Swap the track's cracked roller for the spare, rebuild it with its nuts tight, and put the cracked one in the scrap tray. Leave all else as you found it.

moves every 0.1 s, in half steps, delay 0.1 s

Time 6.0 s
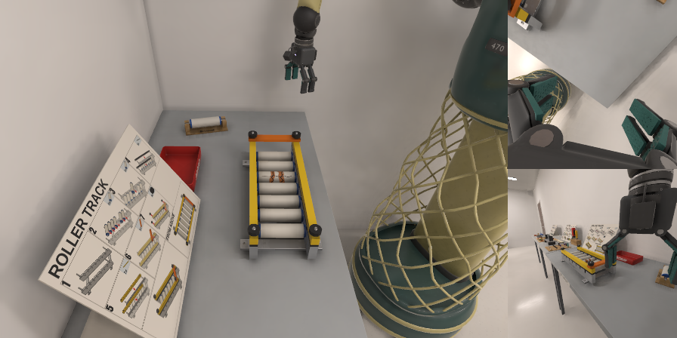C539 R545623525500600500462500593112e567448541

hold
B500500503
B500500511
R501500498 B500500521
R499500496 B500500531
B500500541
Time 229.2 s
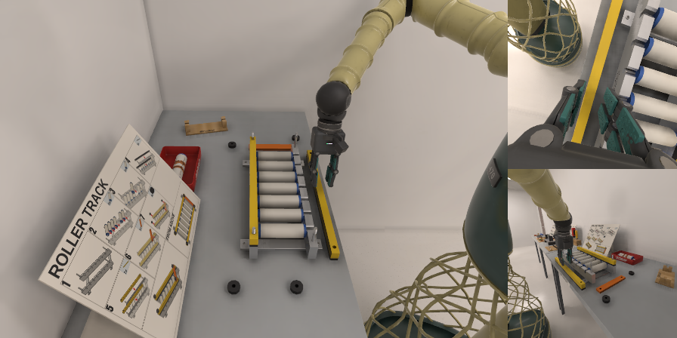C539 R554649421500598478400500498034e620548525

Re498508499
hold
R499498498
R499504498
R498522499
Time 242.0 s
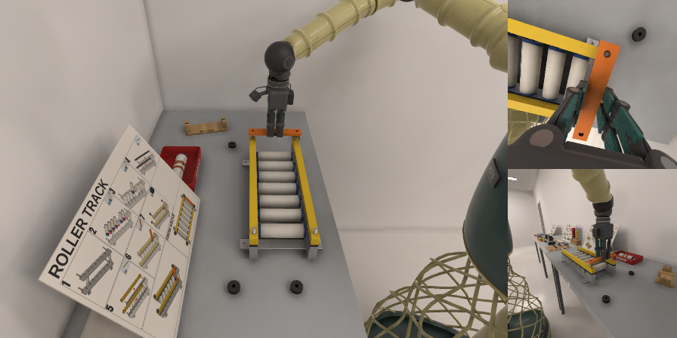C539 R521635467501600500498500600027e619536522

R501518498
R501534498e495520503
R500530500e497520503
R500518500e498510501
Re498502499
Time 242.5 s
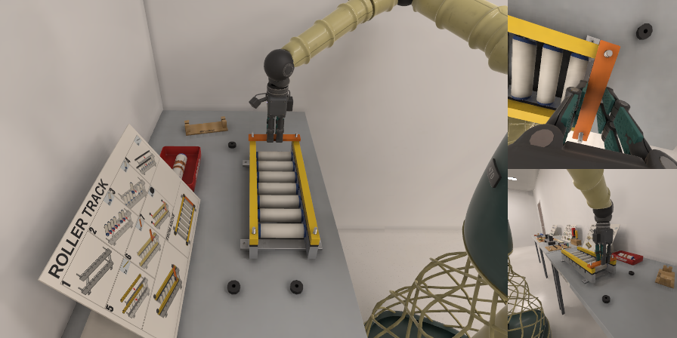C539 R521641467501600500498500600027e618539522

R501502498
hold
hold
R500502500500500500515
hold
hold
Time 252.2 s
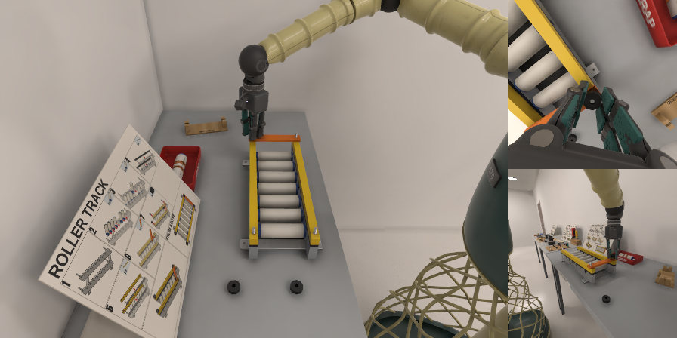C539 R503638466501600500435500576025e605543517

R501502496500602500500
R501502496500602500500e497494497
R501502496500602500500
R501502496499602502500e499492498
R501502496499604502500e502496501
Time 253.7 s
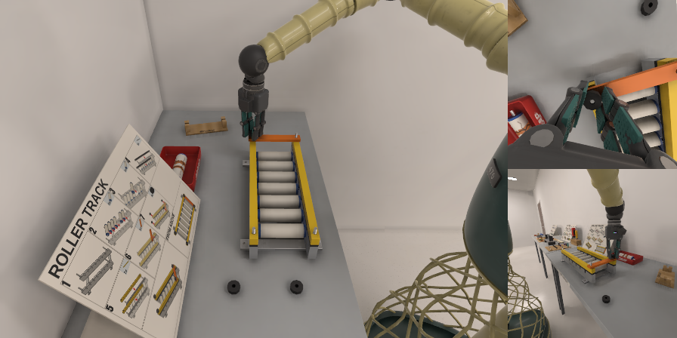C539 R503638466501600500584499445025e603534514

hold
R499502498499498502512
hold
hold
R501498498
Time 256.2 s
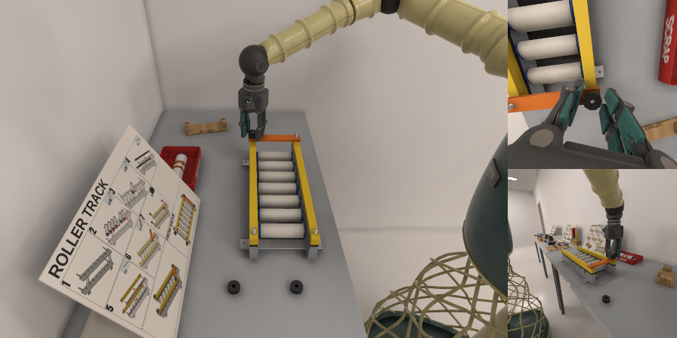C539 R503638466501600500404500529037e605544518

R501498498502398501500e503510503
R500500500502396501500
R500500500500396500500e503508503
R500498500500398500500
R501500498500398500500e503508503
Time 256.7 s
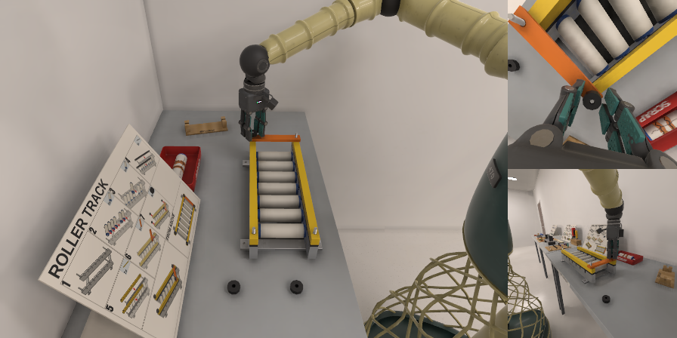C539 R503638466500600500417500444037e606546518

R501498498500400500500
R500500500500402500500e503510503
R500498500502402501500
R501500498502416501500e498506499
R499498498500454500500
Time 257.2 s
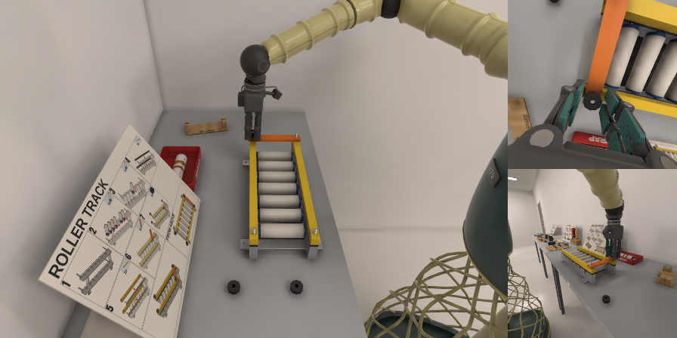C539 R503638466499600500505500400037e607548519

hold
hold
R501500498500502500463
hold
hold
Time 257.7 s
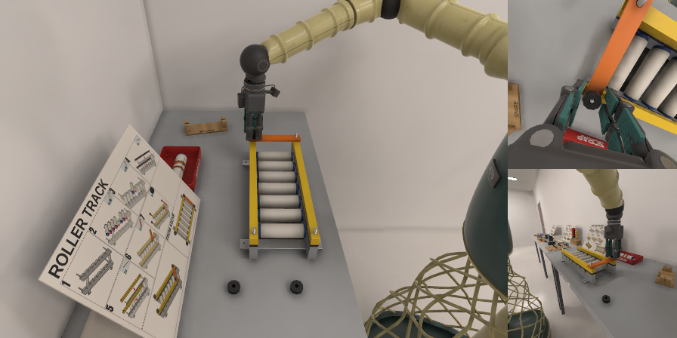C539 R503638466499600499517499401037e607548519

hold
hold
hold
R501500498500540500500e498502499
R501500498500582500500
R501500498500598500500e497492497
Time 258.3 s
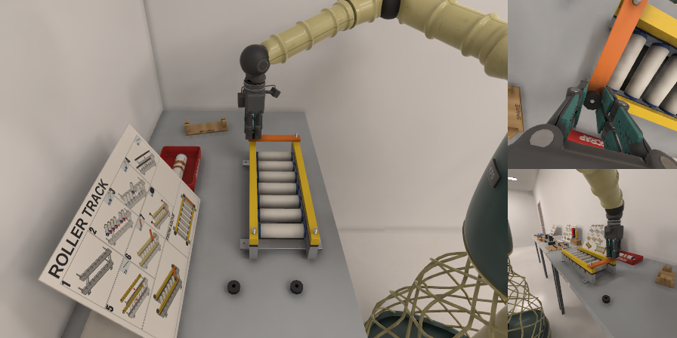C539 R503638466499600499505500400025e607548519

R501500498500598500500e500498500
R501500498500600500500
R501500498500602500500e497490497
R501500498498604499500e502498501
R501500498498604501500
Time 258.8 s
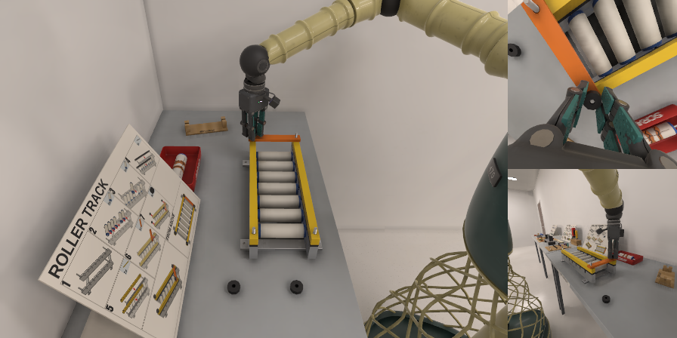C539 R503638466500600501428500430025e606546518

R501500498499604502500e497492497
R501500498499604502500
R501500498499604502500e502498501
R501500498499602502500
R501500498499602502500e502496501
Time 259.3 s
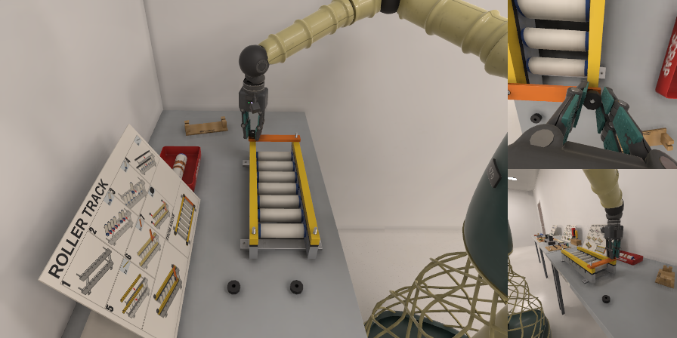C539 R503638466500600501402500521025e605544518

R501500498499604502500
R501500498499604502500e504494501
R501500498499604502500
R501500498499604502500e499492498
R501500498499604502500e504496501
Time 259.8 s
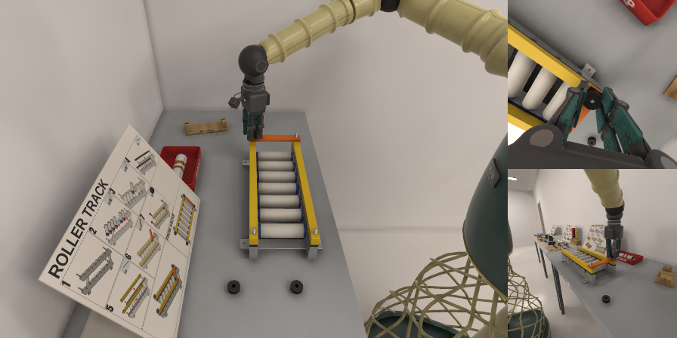C539 R503638466501600500472500596025e605542517

R501500498499604502500
R501500498499602502500e501490498
R501500498499604502500
R501500498499604502500e499492498
R501500498499604502500e502494501
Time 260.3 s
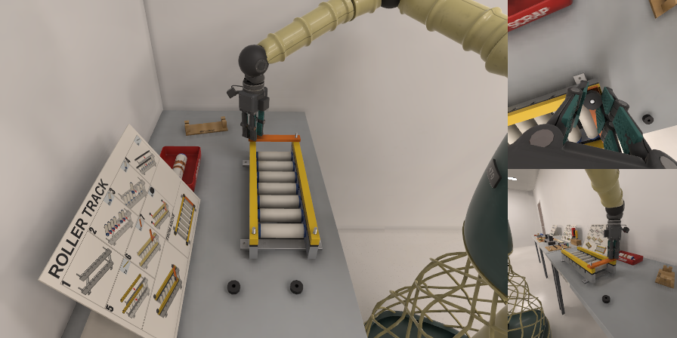C539 R503638466501600500565500576025e604539516

R501498498499604502500
R501498498499604502500e501490498
R501498498499602502500
R501498498499602502500e501490498
R501498498499602502500
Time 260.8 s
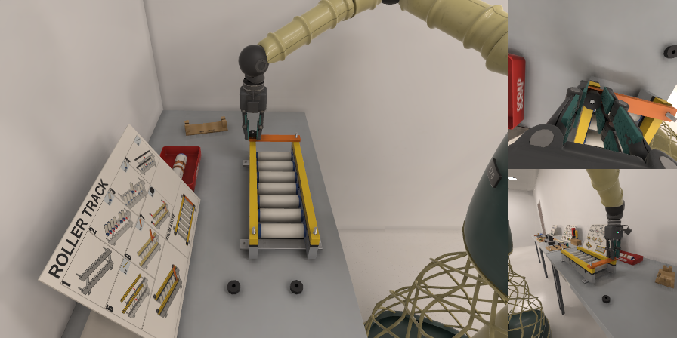C539 R503638466501600500599499489025e604536515

R501498498499568502500e501492498
R501498498499526502500
hold
hold
R501498498499500502512
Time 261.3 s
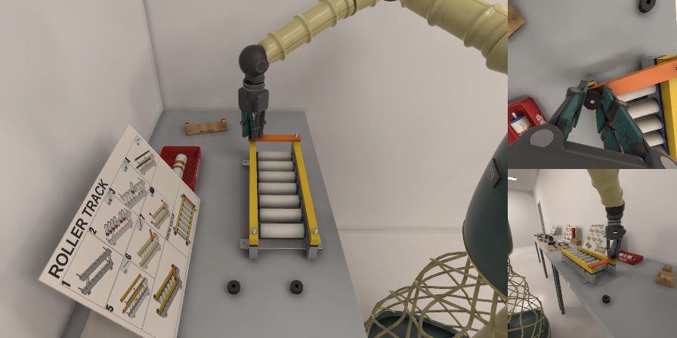C539 R503638466501600499582499442025e603535515

hold
hold
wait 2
R501498498
hold
hold
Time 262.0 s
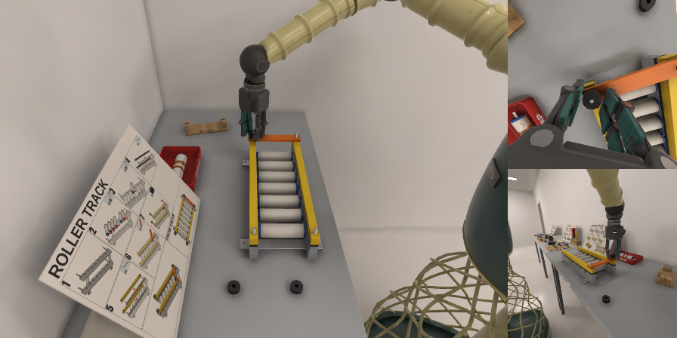C539 R503638466500600499582500442037e604535515

R498500499500484500500
R501500498502444501500e499510502
R501498498502410501500
R500500500500398500500e503514505
R500498500501396498500e503516505
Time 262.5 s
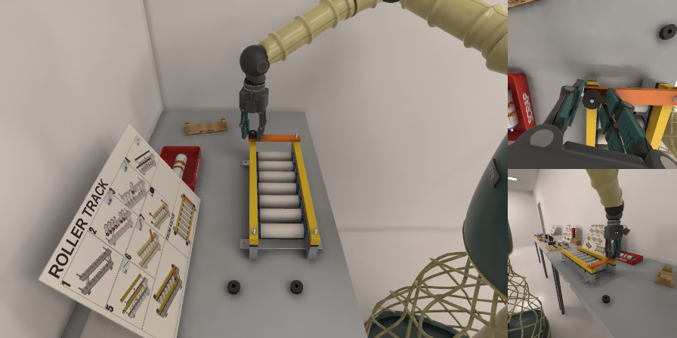C539 R503638466500600500597500476037e604536515

R501500498502396499500
R500500500502396501500e499512502
R501498498500396500500
R500500500500398500500e503514505
R500500500500398500500
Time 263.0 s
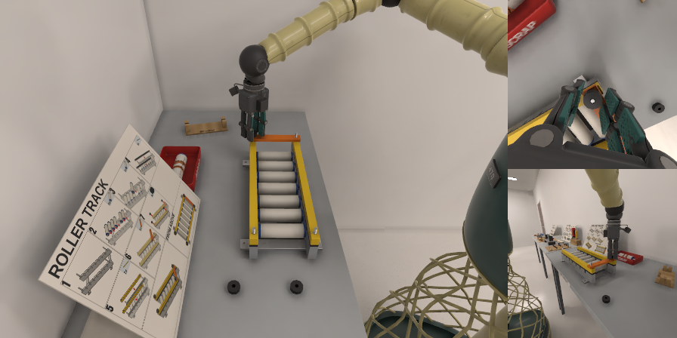C539 R503638466500600500573500568037e604539516

R500502500501396498500e499512502
R501498498502396501500e499514502
R501498498502396501500
R501498498502396501500e501508502
R499500498500398500500
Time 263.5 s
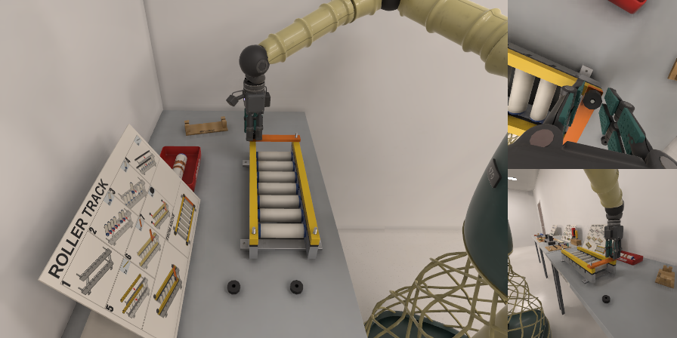C539 R503638466500600500474500597037e605542517

R500502500501398498500e501510502
R500500500502396499500e501512502
R501500498500396500500
R501498498500398500500e503506503
R500498500502398501500
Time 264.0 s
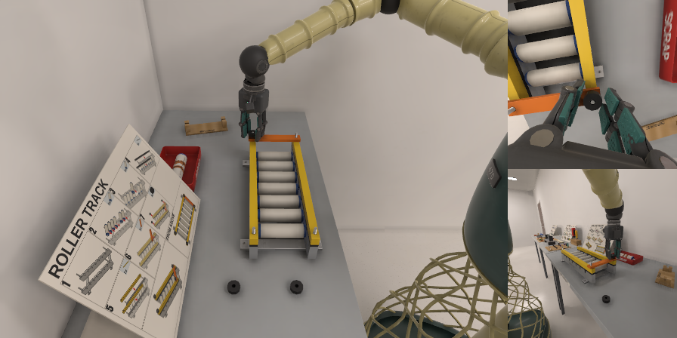C539 R503638466500600500405500533037e605544518

R500500500500396500500e503508503
R501500498500396500500e503512503
R500500500500398500500e503510503
R500498500502398501500e503508503
R501498498502396501500
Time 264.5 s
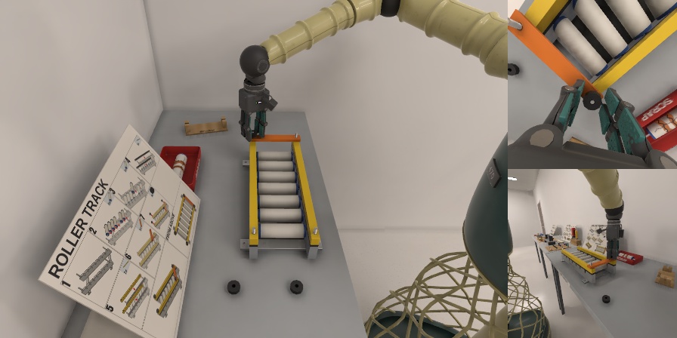C539 R503638466500600500415500448037e606546518

R501500498500398500500e500504500
R500500500501400498500e503512503
R500500500501402498500
R500498500500412500500e500502500
R499498498500448500500
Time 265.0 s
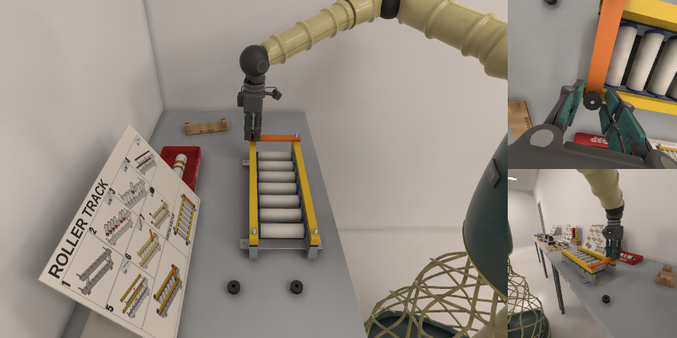C539 R503638466500600500502500400037e607548519

R501500498500482500500
hold
R501500498500500500463
hold
hold
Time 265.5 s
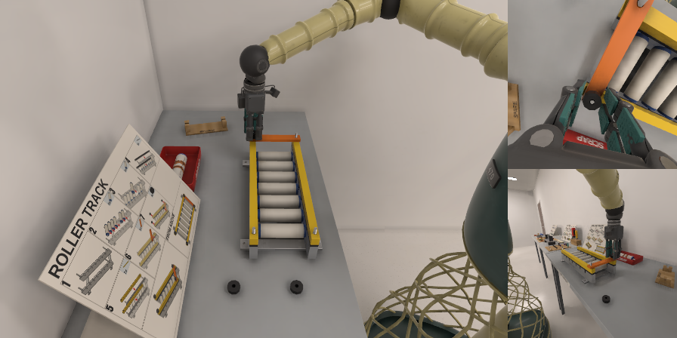C539 R503638466500600499517499402028e607548519

hold
hold
hold
R501498498500542500500e500500500
R501498498500584500500
R501498498500598500500e500496500
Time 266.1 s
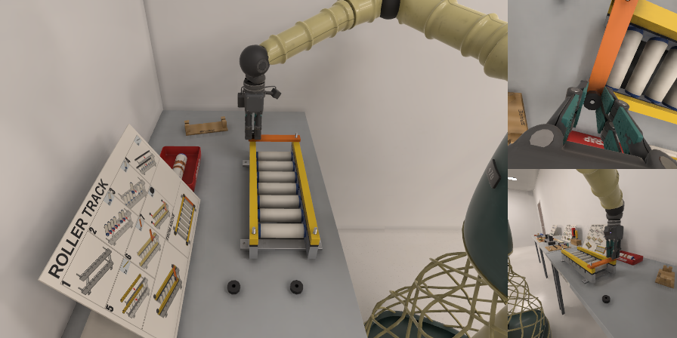C539 R503638466500600500496500400025e607548519

R501498498500598500500
R501498498499600502500e502496501
R501498498499602502500
R501498498500604500500e500498500
R501498498500604500500
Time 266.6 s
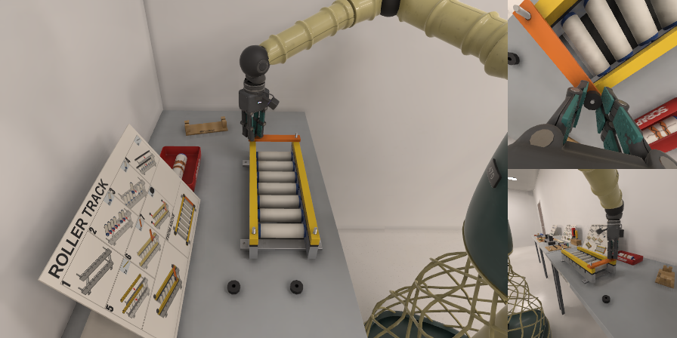C539 R503638466500600500416500445025e606546518

R501498498499604502500e499492498
R501498498499604502500
R501498498499604502500e502496501
R501498498499602502500
R501498498499602502500e502496501
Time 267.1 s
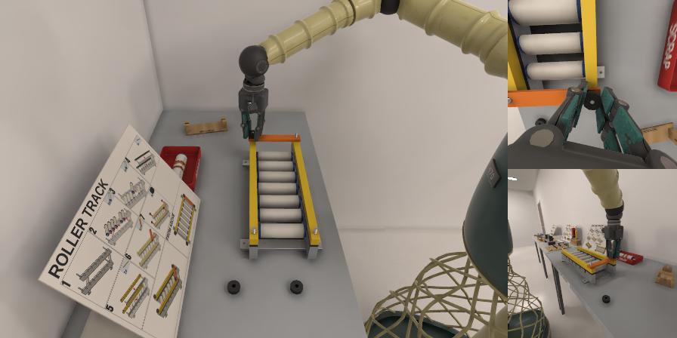C539 R503639466501600501405500530025e605545518

R501498498499604502500
R501498498499604502500e499492498
R501498498499604502500e502496501
R501498498499604502500
R501498498499602502500e501488498
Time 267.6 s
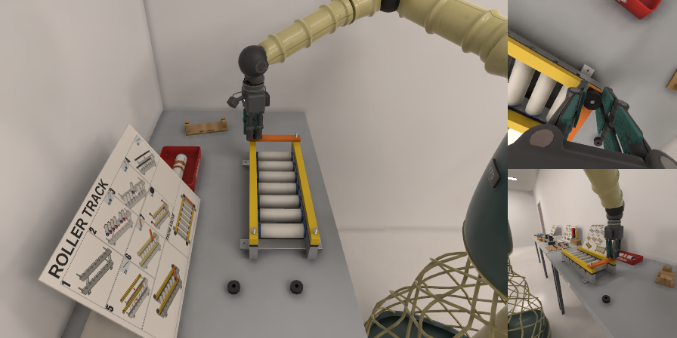C539 R503639466501600500482500598025e605543517

R501498498499602502500e499494498
R501498498499604502500
R501498498499604502500e499490498
R501498498499604502500e502496501
R501498498499604502500
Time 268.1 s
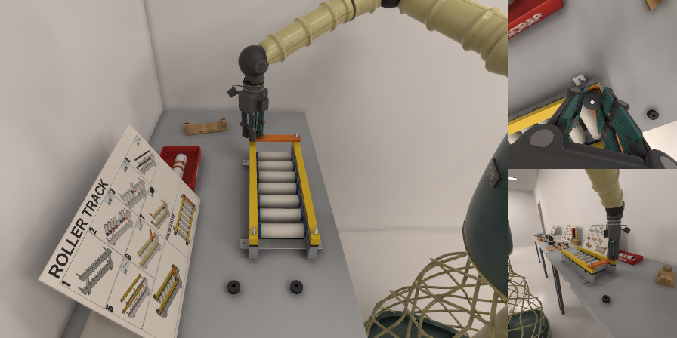C539 R503639466501600500572499570025e604540516

R501498498499604502500e501490498
R501498498499604502500
R501498498499604502500e501490498
R501498498499602502500
R501498498499600502500e501490498
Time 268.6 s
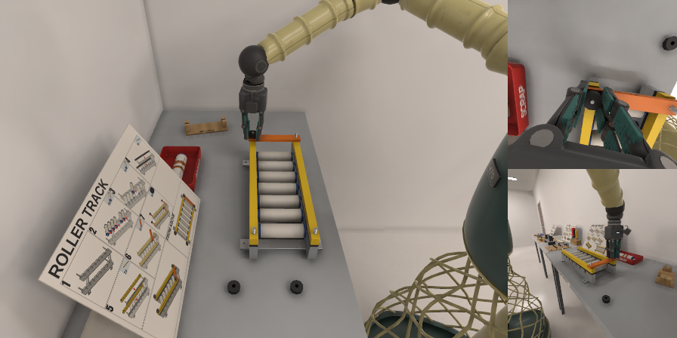C539 R503639466501600500599499489025e604537515

R501498498499568502500
R501498498499526502500
hold
hold
R501498498499500502512
hold
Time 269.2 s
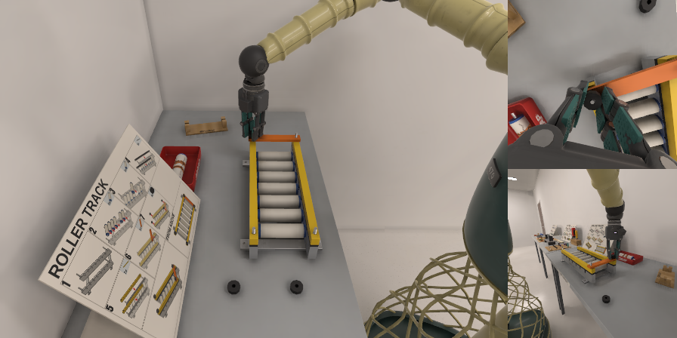C539 R503639466501600499582499442025e603535515

hold
hold
R501500498500484500500
R501500498500444500500e501510502
R500500500502410501500
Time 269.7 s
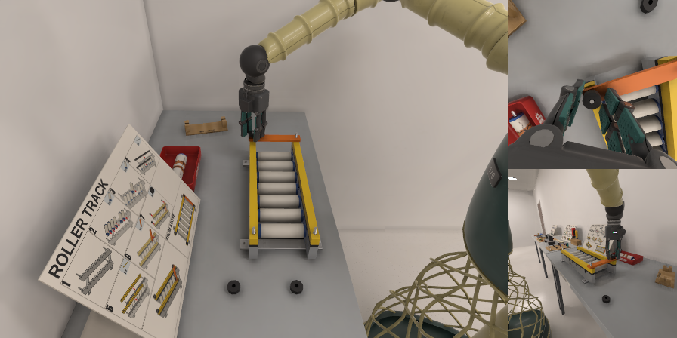C539 R503639466500600499584499446037e604535515

R500500500502398501500e503514505
R499498498500398500500
R500500500501398498500e501516504
R500500500502396501500
R500500500500396500500e501510502
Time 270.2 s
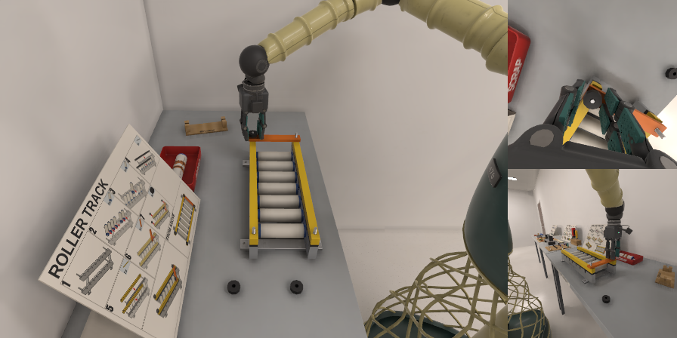C539 R503639466501600499594500534037e604539516

R501498498501396498500e501512502
R501500498502396501500
R501500498502396501500e501510502
R500498500500398500500
R500500500500398500500e505514505
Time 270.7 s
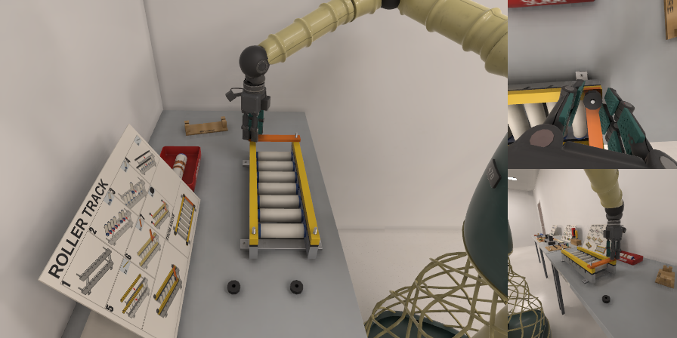C539 R503639466500600500533500595037e605541517

R500500500502396501500
R501500498502396499500e499510502
R499498498501396498500
R501500498500396500500e503510503
R500498500500396500500
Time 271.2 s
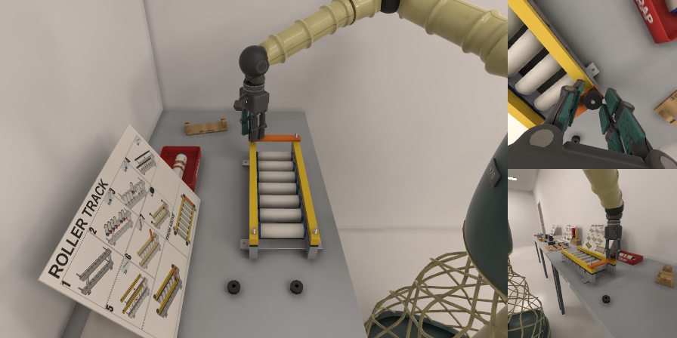C539 R503639466501600500432500573037e605544517

R500500500502396501500e503508503
R498498499502398501500
R501500498500396500500e503510503
R501500498500396500500
R502500501500398500500e503510503
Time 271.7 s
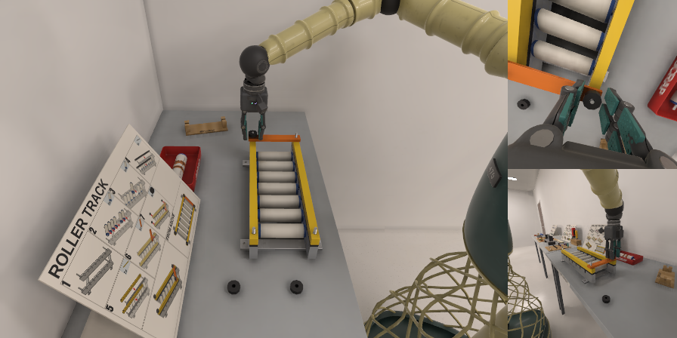C539 R503639466500600501400500494037e606546518

R500498500502398501500
R501500498502396501500e503510503
R499498498500398500500
R500500500501400498500e503510503
R500500500502402499500
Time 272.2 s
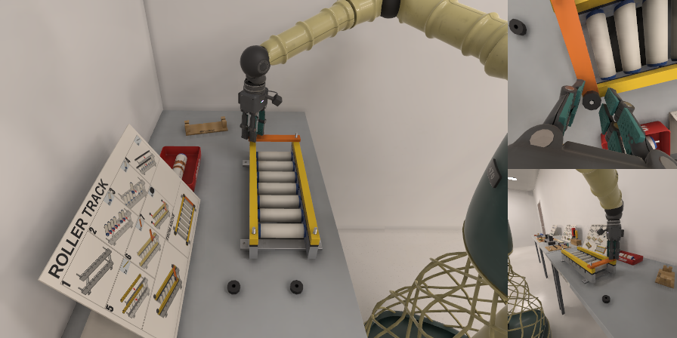C539 R503639466499600500457499409037e607547519

R501500498500412500500e503508503
R501498498500446500500
hold
hold
R499500498500500500463
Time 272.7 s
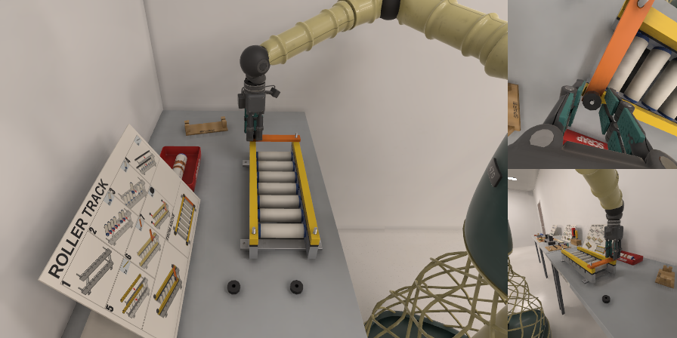C539 R503639466500600500517500402037e607549519

hold
hold
hold
hold
hold
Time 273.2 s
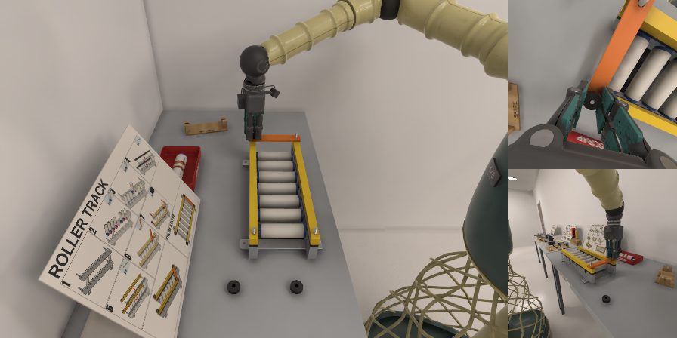C539 R503639466500600500517500402025e607549519

R501498498500542500500
R501498498500584500500e502496501
R501498498500598500500
R501498498499600502500e502496501
R501498498499600502500
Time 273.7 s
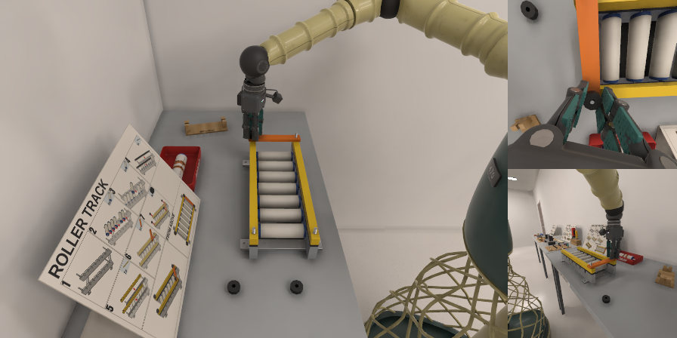C539 R503639466500600500460500408025e606548519

R501498498499602502500e499492498
R501498498499604502500e502498501
R501498498499604502500
R501498498499604502500e499490498
R501498498499604502500e504496501
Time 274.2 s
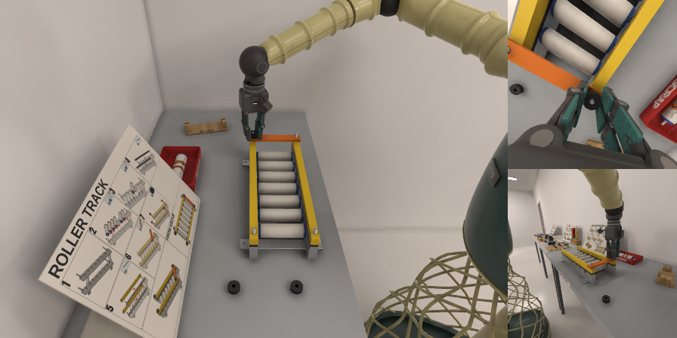C539 R503639466500600501402500482025e606546518

R501498498499604502500
R501498498499604502500e502496501
R501498498499604502500
R501498498499604502500e504494501
R501498498499602502500
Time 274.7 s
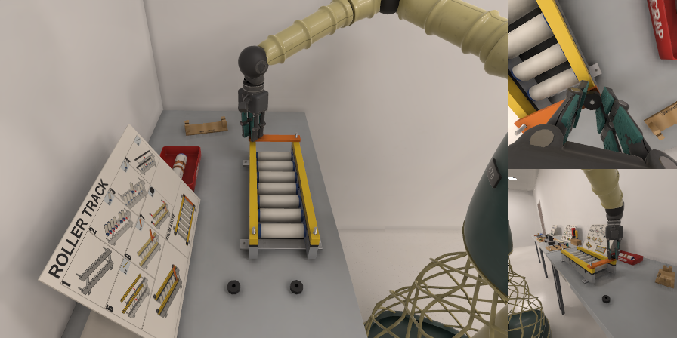C539 R503639466501600501430500572025e605544517

R501498498499602502500e501490498
R501498498499604502500e504496501
R501498498499604502500
R501498498499604502500e499490498
R501498498499602502500e499492498
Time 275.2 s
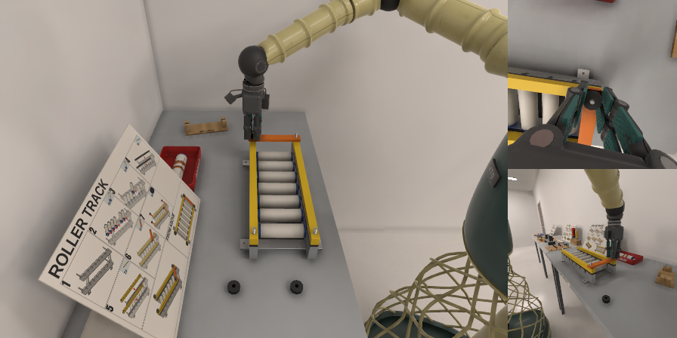C539 R503639466501600500511500599025e605542517

R501498498499604502500e501490498
R501498498499604502500e499490498
R501498498499604502500e499490498
R501498498499604502500e499492498
R501498498499604502500e501492498
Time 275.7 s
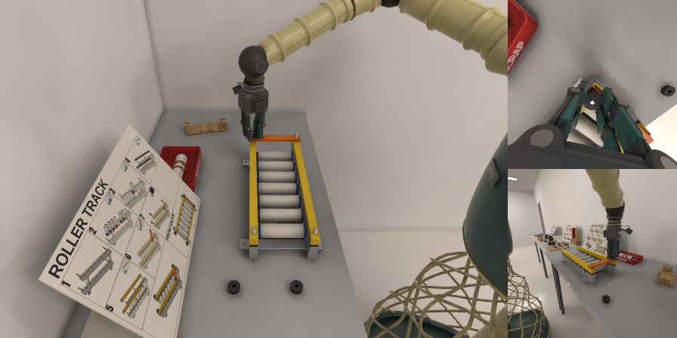C539 R503639466501600499593499537025e604539516

R501498498499604502500
R501498498499602502500e501490498
R501498498499600502500
R501498498499570502500
Re502498501
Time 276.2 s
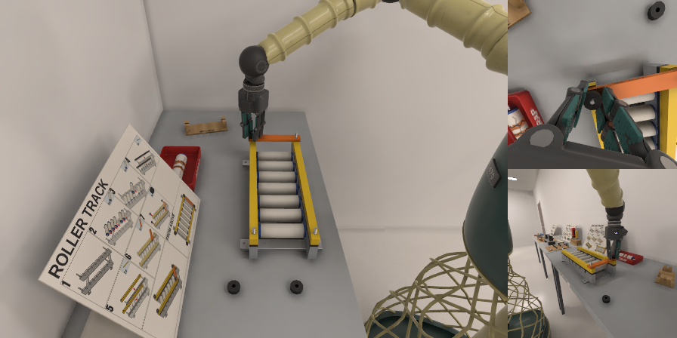C539 R503639466501600499588499452025e604536515

hold
hold
R501498498499500502512
hold
hold
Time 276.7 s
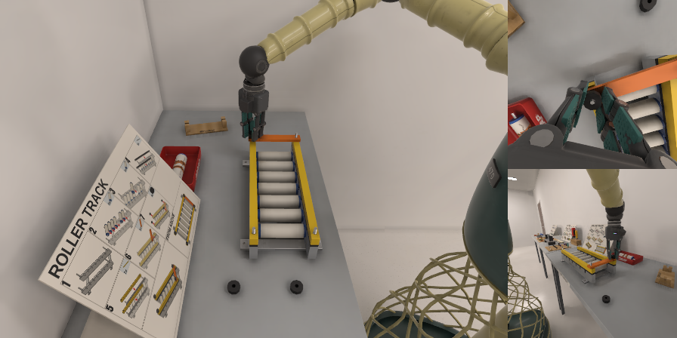C539 R503639466500600499582499442030e604536515

hold
R501500498502484501500
R501500498502444501500e499508502
R498498499500410500500e503516505
R500500500501398498500e503516505
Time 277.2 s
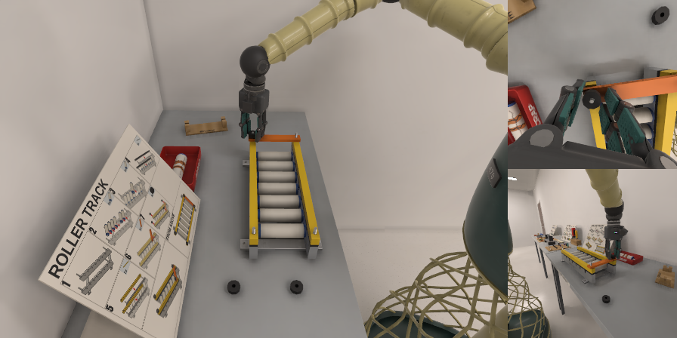C539 R503639466500600500591500459037e604536515

R500500500502396499500
R500500500502396501500e505512505
R501498498500396500500
R502500499501398498500e499512502
R500500500500398500500
